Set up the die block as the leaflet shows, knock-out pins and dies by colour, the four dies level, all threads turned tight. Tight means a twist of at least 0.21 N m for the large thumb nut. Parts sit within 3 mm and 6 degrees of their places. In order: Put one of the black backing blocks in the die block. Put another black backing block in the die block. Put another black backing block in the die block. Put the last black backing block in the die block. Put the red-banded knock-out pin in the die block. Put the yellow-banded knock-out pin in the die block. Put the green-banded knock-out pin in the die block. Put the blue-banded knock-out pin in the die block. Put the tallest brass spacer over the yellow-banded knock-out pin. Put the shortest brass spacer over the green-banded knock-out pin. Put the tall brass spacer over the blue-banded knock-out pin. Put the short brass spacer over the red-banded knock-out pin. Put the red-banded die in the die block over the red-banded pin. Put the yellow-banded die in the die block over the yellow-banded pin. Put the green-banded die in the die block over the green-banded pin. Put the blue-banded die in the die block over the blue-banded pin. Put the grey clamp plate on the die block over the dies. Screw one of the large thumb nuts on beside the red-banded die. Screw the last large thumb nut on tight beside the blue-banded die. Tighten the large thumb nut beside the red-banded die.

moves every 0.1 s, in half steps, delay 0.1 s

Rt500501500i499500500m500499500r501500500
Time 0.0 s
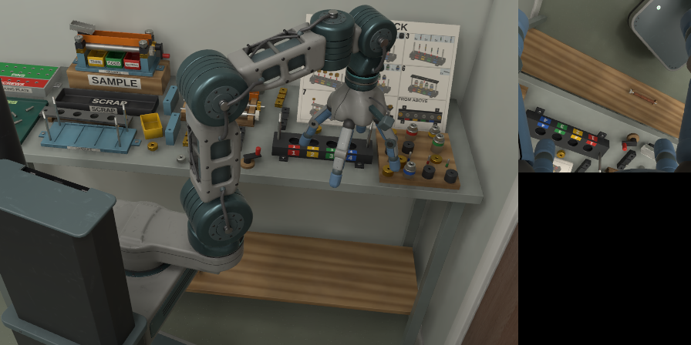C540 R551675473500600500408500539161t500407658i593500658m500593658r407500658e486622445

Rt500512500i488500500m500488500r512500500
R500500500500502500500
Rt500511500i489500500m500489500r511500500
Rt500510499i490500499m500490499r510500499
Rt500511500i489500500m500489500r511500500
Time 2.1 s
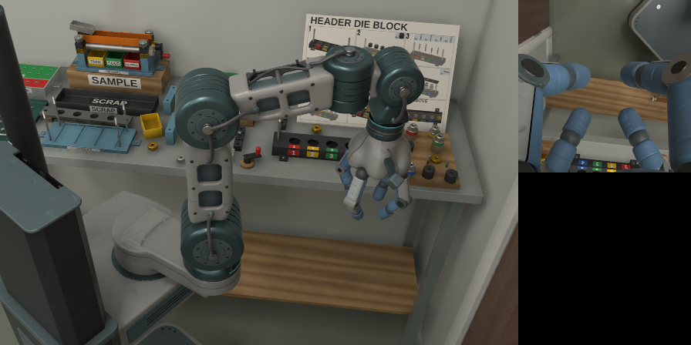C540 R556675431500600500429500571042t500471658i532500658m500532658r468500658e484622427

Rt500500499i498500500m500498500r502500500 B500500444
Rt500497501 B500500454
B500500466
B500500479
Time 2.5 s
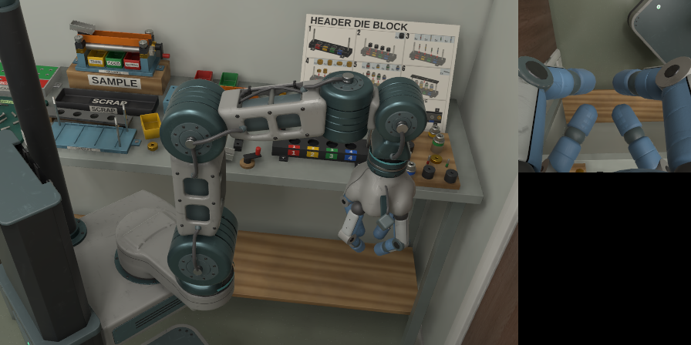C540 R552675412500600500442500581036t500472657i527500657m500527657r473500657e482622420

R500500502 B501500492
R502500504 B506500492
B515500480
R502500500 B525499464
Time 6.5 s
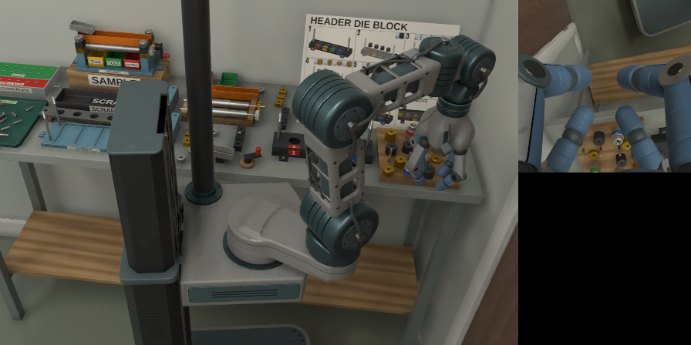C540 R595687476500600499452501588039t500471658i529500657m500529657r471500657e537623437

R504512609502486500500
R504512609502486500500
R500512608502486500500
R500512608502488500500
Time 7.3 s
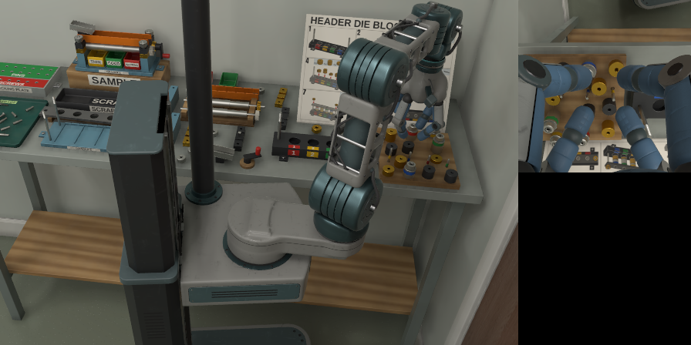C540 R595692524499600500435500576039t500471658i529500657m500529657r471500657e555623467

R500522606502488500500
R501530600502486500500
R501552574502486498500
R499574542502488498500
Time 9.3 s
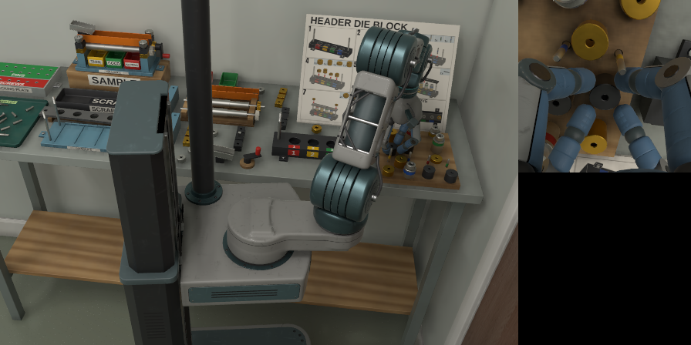C540 R596728549500600500425500566029t500476658i525500657m500525657r475500657e566632491

R500500500t500503500i495500500m500501500r502500500
Rt500503499i498500499m500497499r503500499
Rt500506497i492500496m500490496r508500496
Rt500510495i487500493m500484493r514500493
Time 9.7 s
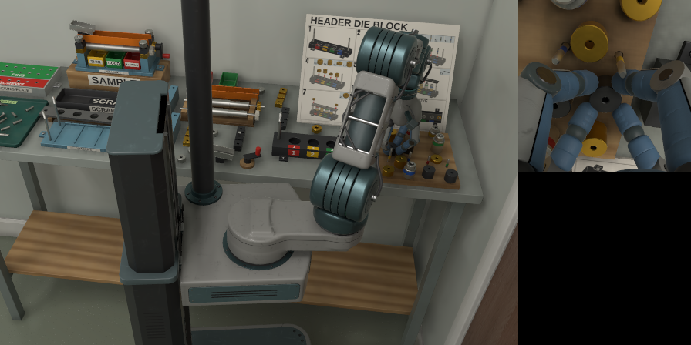C540 R596728549500600500425500566027t500479658i522500658m500525658r477500658e566632491

R500496500t500511494i485500492m500483492r516500492
R500472500t500510495i486500493r515500493
R500444500
R500418500t500508496i489500495m500486493r512500494
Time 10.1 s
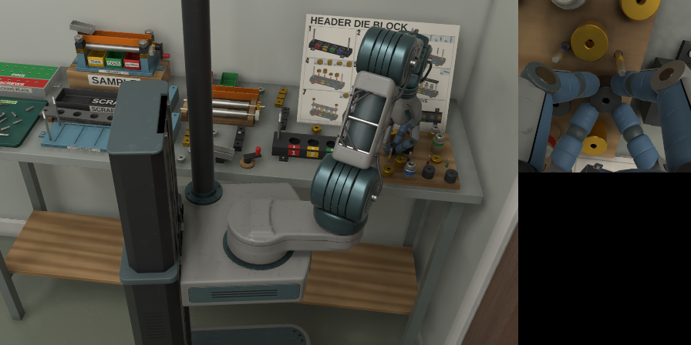C540 R596725549501600500425500566024t500480657i521500657m500523657r478500657e564630489

R498404500t500507497i491500496m500488495r511500495
R488400497t500508496i489501495m500486494r512501494
R475406492t500509496i487501494m500485493r514501494
R447434484m500484492r515501493
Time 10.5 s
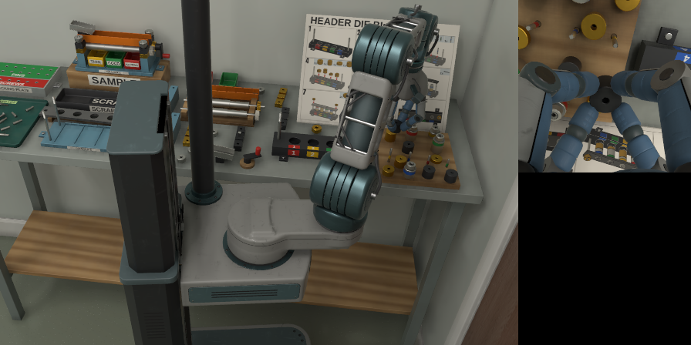C540 R595704548501600501425500566024t500480657i521500657m500523657r478500657e560626484

R421466478
R408498475i487501494
R403520477i487501494
R403532487
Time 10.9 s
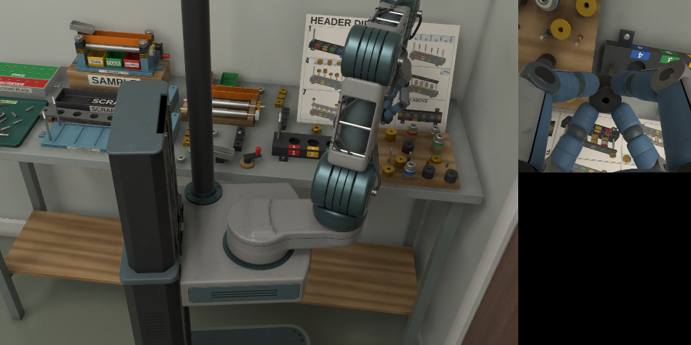C540 R578699543501600500425501566024t500480657i521500657m500523657r478500657e553623475

R404534497
R405534509
R406534519
R409534531500502502500
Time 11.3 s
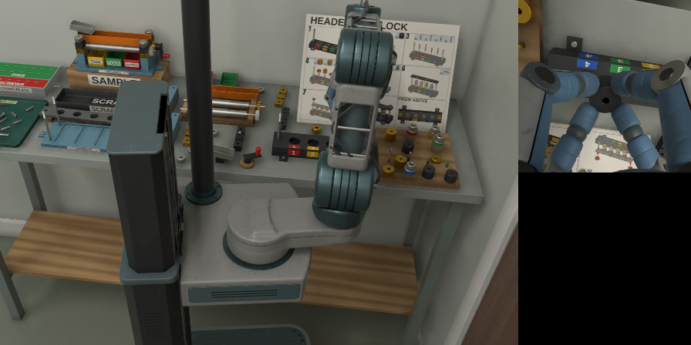C540 R557706543501600500425501566024t500480657i521500657m500523657r478500657e550623475

R413534540
R419536542
R427540539
R446540528
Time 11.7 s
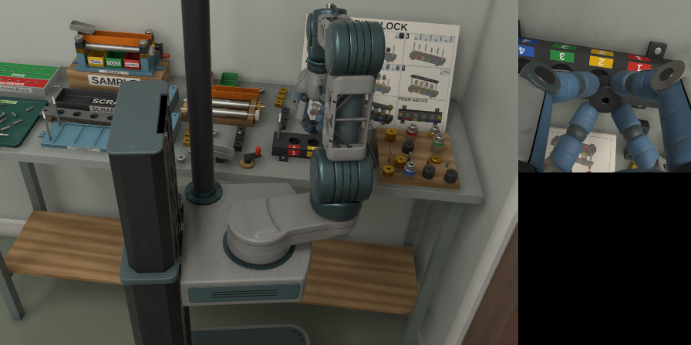C540 R539715551501600500426501567024t500480657i521500657m500523657r478500657e546624486

R469536516
R488520505
Ri487501494r514501494
R500498500i487501494r514501494
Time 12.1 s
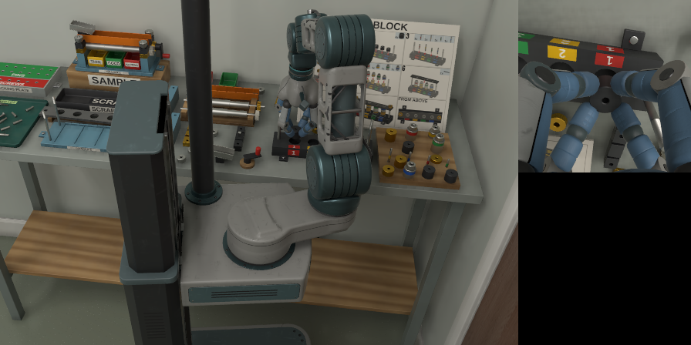C540 R532721555500600500426500567024t500480657i521500657m500523657r478500657e544624491

Ri487501494r514501494
R502502500i487501494r515501493
R502514502i487501494r515501493
R502526502i487501494r515501493
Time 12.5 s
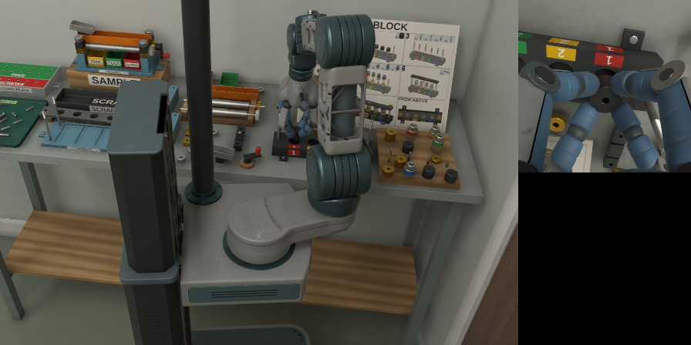C540 R532722555500600500426500567024t500480657i521500657m500523657r478500657e544625491

R500530502i487501494r514501493
R500526500i487502494r515502493
R500514498i487502494r515502493
Ri487502494r514502493
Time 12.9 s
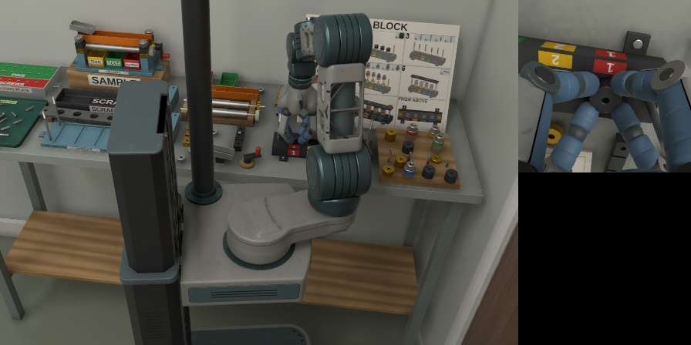C540 R533728555500600500426500567024t500480657i521500657m500523657r478500657e544625494

Ri487502494r514502493
Ri487502494r514502493
R500500500t500507497i490501496m500488495r511501495
R500500500500502500500t500502499i497500498m500496498r504500498
Rt500499500i501500500m500501500r499500500
Rt500497500i503500500m500503500r497500500
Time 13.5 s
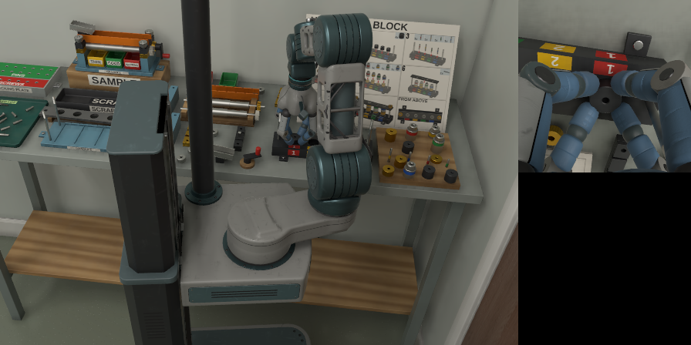C540 R533728555500600500426500568025t500479657i522500657m500524657r477500657e544625494

Rt500495500i505500500m500505500r495500500
Rt500492500i507500500m500506500r493500500
Rt500494500i505500500m500503500r496500500
hold
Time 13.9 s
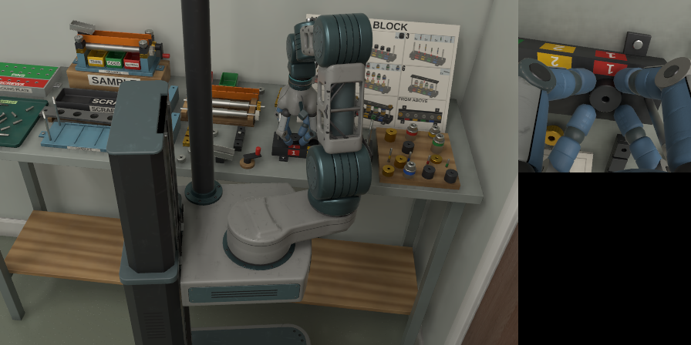C540 R532728555500600500426500568037t500473657i527500657m500529657r472500657e544625494

R500494500
R500468500
R506444502
R533440518500506500500
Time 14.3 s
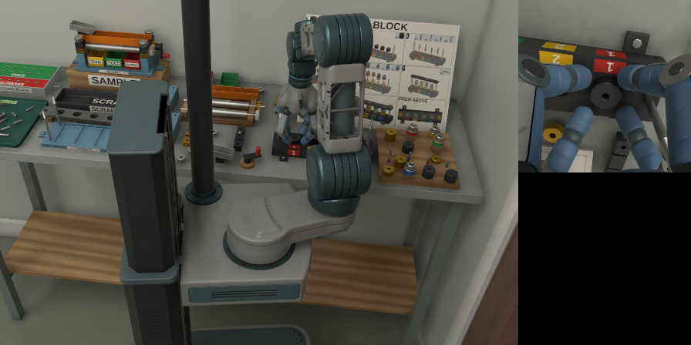C540 R533723555500600500426500568039t500471657i529500657m500529657r471500657e544624491

R561450537498512500500
R585468550498514500500
R594486555500516500500
R599496551500516500500
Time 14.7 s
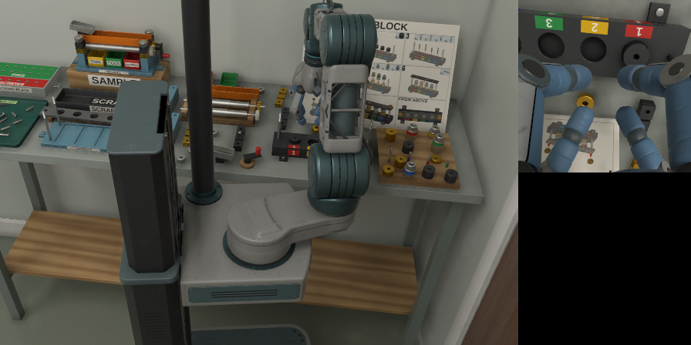C540 R547714564500600500432500574039t500471657i529500657m500529657r471500657e548626497

R603498546500516500500e535526543
R606500530502516498500
R610500508502516498500
R607498486500516498500
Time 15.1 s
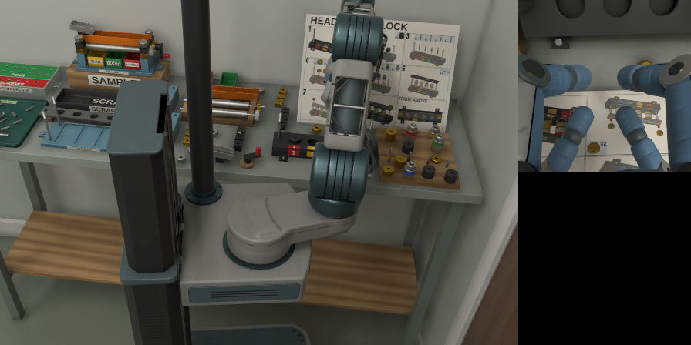C540 R569713572500600500442500581039t500471657i529500657m500529657r471500657e556631504

R605498468500516498500
R598500447502516500500
R591500436502516500500
R585504434500516498500
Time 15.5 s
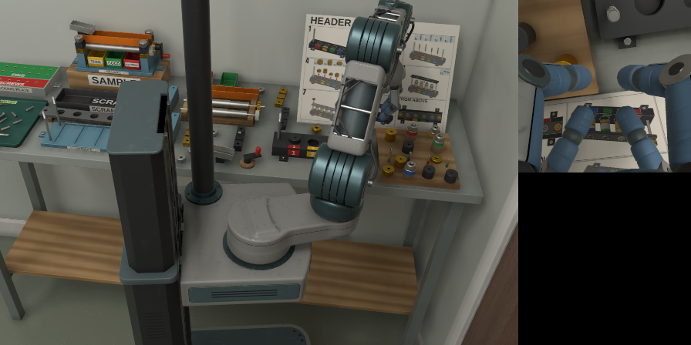C540 R591713564499600500452500588039t500471657i529500657m500529657r471500657e564631499

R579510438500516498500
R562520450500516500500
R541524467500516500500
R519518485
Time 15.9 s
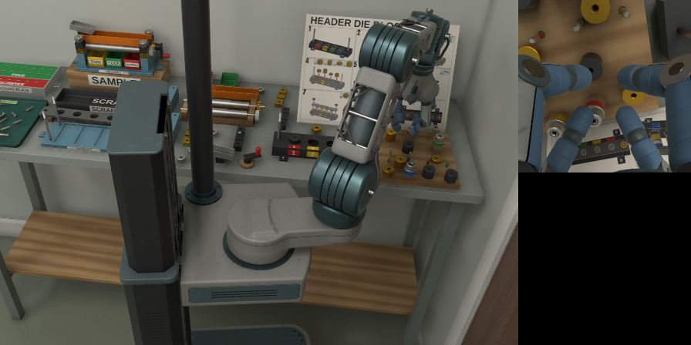C540 R607716552499600500463500593039t500471657i529500657m500529657r471500657e569632494

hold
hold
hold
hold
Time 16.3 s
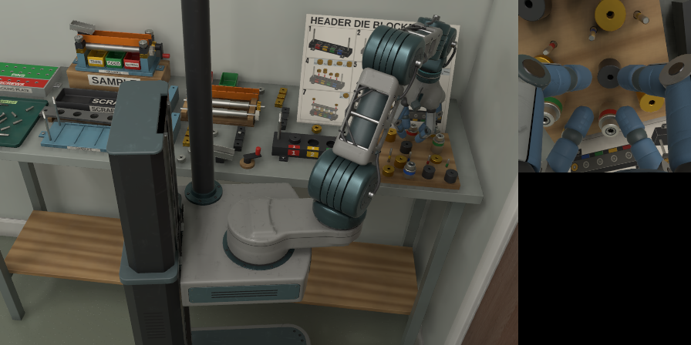C540 R608718551500600500465500594039t500471657i529500657m500529657r471500657e569632494

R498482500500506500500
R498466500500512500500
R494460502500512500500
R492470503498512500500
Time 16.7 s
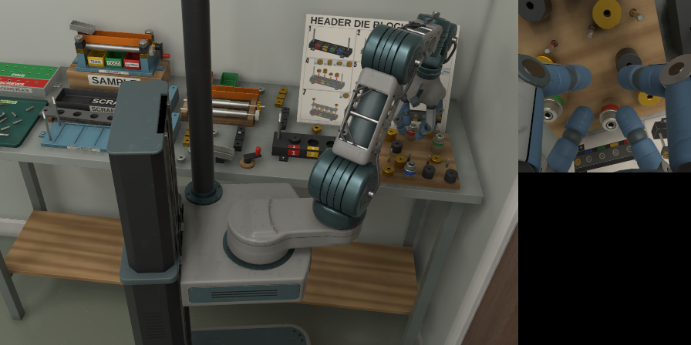C540 R608713551500600500470500595039t500471657i529500657m500529657r471500657e568631493

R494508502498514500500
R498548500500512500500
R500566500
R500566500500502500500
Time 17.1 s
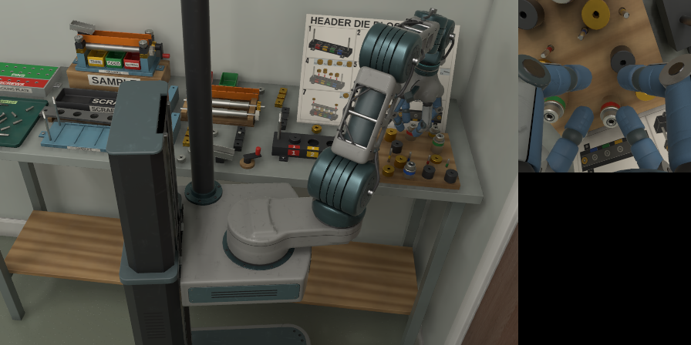C540 R607717551500600500479500598039t500471657i529500657m500529657r471500657e569632494

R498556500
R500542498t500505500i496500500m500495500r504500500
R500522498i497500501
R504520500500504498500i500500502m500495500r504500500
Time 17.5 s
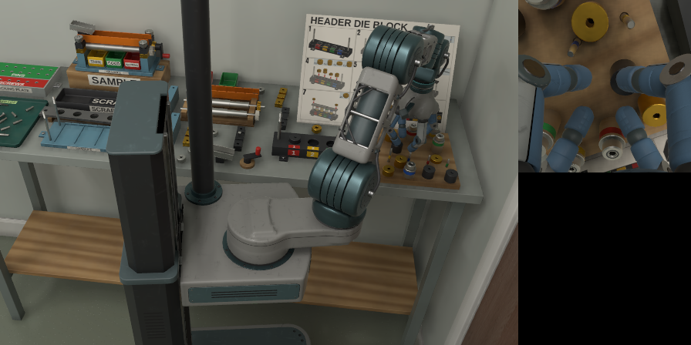C540 R606726551499600500479500598035t500473657i526500655m500527657r472500657e570634496

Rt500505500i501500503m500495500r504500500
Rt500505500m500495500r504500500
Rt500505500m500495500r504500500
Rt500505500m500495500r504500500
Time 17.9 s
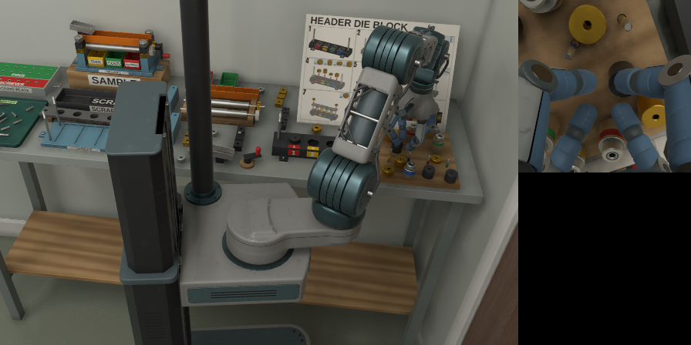C540 R606726551499600500480500598024t500479657i525500655m500521657r477500657e570634496

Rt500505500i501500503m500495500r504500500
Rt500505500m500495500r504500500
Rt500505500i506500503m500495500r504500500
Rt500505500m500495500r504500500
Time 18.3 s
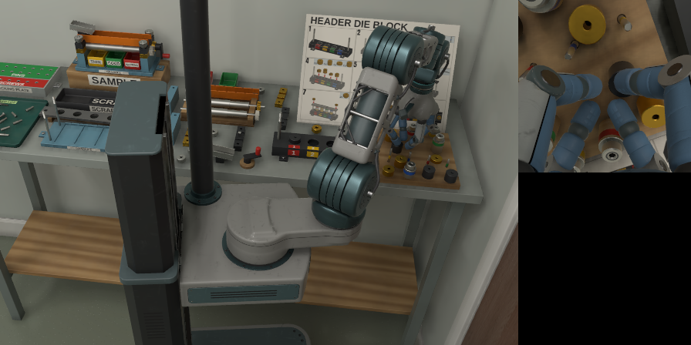C540 R606726551499600500480500598012t500485657i525500655m500516658r481500657e570634496

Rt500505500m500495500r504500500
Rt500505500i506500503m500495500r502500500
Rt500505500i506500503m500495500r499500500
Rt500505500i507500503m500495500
